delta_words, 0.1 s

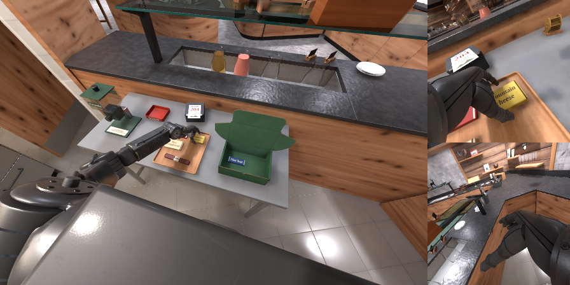R 485 58 222, 17 57 81, 96 10 -27, 81, tips 13 -10 103, 18 89 104, 3 90 105, -11 90 102, -24 88 86. L -98 673 490, 35 93 -8, -25 1 -97, 44, tips 12 -1 105, 13 -78 106, 5 -36 62, -8 -34 55, -18 -33 50. Base. Head 17 56. Camera 1503, 0 83 56, 100 0 0

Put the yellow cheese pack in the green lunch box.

R right 0 L right 2 down 11 near 1 tipaway 0 close 1t500500500i500499500m500499500r500500500l500500500 B500500500
